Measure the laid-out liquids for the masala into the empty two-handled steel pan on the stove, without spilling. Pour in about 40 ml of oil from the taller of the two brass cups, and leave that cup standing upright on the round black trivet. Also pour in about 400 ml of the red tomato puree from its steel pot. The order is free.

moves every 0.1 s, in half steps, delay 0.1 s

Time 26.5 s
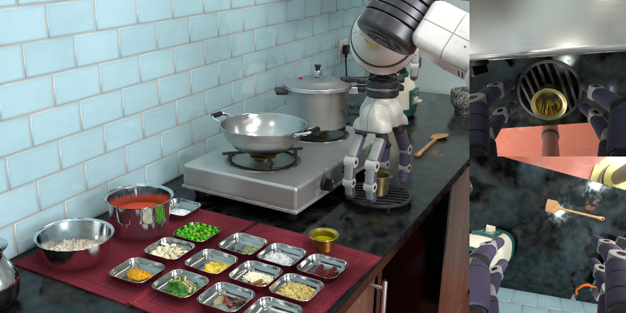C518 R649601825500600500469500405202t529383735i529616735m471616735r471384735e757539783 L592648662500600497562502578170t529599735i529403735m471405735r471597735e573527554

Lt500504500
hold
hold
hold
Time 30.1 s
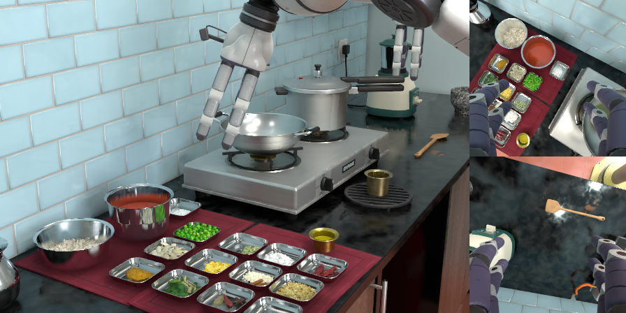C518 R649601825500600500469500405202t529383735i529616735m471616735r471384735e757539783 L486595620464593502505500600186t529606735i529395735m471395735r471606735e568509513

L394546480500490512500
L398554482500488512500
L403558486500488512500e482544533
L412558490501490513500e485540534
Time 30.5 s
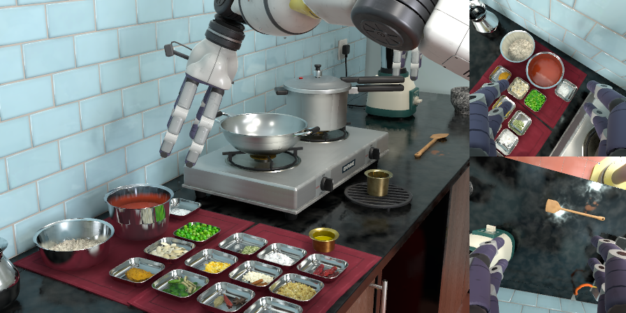C518 R649601825500600500469500405202t529383735i529616735m471616735r471384735e757539783 L464604616460592498496500600186t529606735i529395735m471395735r471606735e563519518

L426550491500492512500
L442540491500494512500
L461526497499496510500
L477516499499498507500
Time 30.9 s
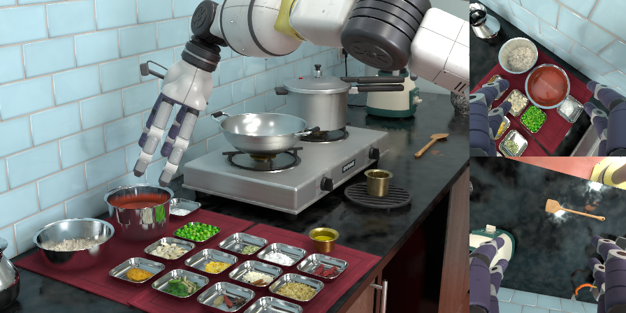C518 R649601825500600500469500405202t529383735i529616735m471616735r471384735e757539783 L450614613456590495490500600186t529606735i529395735m471395735r471606735e560528525

hold
hold
hold
hold
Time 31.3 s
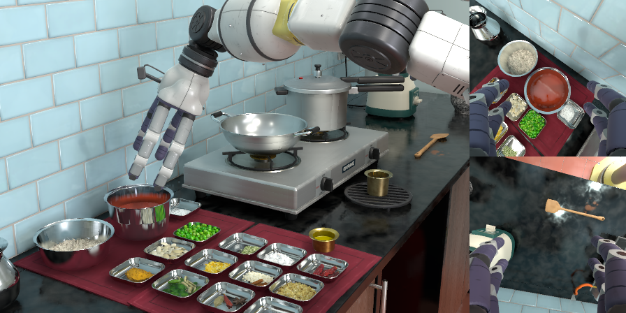C518 R649601825500600500470500405202t529383735i529616735m471616735r471384735e757539783 L448615613454589495490500599186t529606735i529395735m471395735r471606735e560530526

L497510499
L495520498
L490538499
L486550496
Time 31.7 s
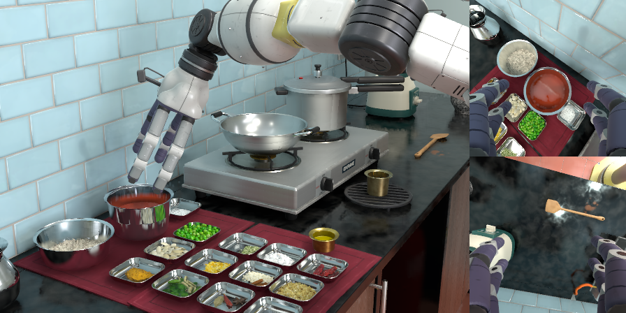C518 R649601825500600500469500405202t529383735i529616735m471616735r471384735e757539783 L447617613454588495490500599186t529606735i529395735m471395735r471606735e559531526

L485560497
L484560495
L486560496
L489560497
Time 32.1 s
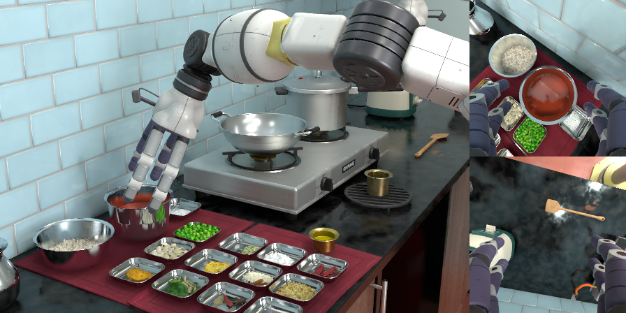C518 R649601825500600500470500405202t529383735i529616735m471616735r471384735e757539783 L444628613454589495490501599186t529606735i529395735m471395735r471606735e557537527

L490554499
L491546500501500502500
L493536499e490528494
L496528498e490526490
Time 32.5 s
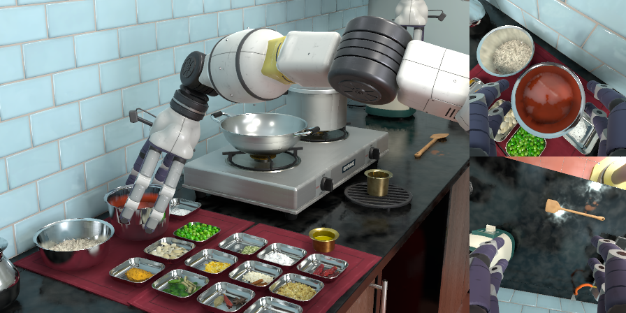C518 R649601825500600500469500405202t529383735i529616735m471616735r471384735e757539783 L442640612454588495490500599186t529606735i529395735m471395735r471606735e555544528

L496520498
L497510499
hold
L500502500
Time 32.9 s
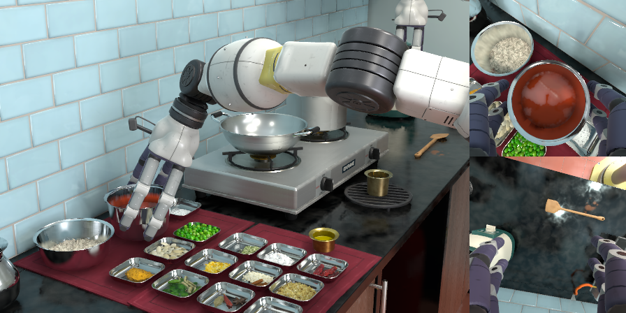C518 R649601825500600500470500405202t529383735i529616735m471616735r471384735e757539783 L441644612453588495490500599186t529606735i529395735m471395735r471606735e554548527

hold
hold
Lt500494500i500504500m500504500r500496500
hold
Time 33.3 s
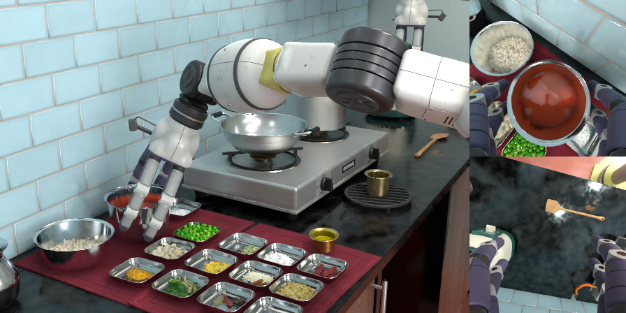C518 R649601825500600500469500405202t529383735i529616735m471616735r471384735e757539783 L441644612453588495490500599186t529606735i529395735m471395735r471606735e554548527

Li500504500m500504500r500496500
Lt500498500i500504500m500504500r500496500
hold
Lt500498499i500504499m500503499r500496499
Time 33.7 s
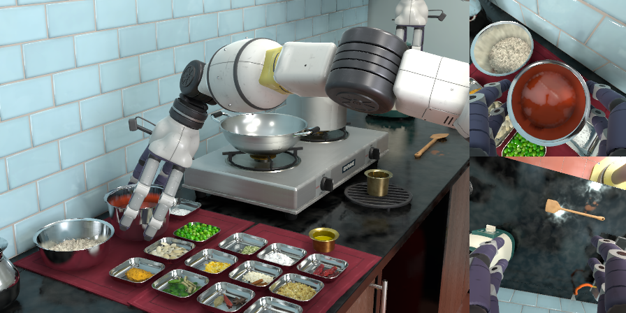C518 R649601825500600500469500405202t529383735i529616735m471616735r471384735e757539783 L441644612453588495490500599174t529600735i529400735m471400735r471601735e554548527

Lt500498499i500504499m500504499r500496499
Lt500497500i500504500m500504500r500496500
Lt500497500i500505500m500505500r500495500
Lt500496500i500506500m500506500r500494500
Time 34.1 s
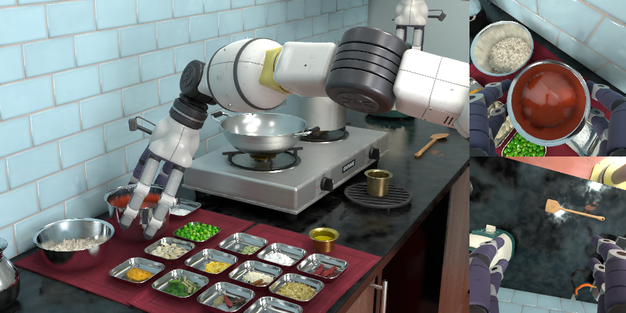C518 R649601825500600500469500405202t529383735i529616735m471616735r471384735e757539783 L441644612453588495490500599167t529597734i529405734m471405734r471596734e554548527

Lt500496500
Lt500497500i500505500m500505500r500495500
Lt500497500i500506500m500506500r500494500
Lt500496500i500506500m500506500r500494500
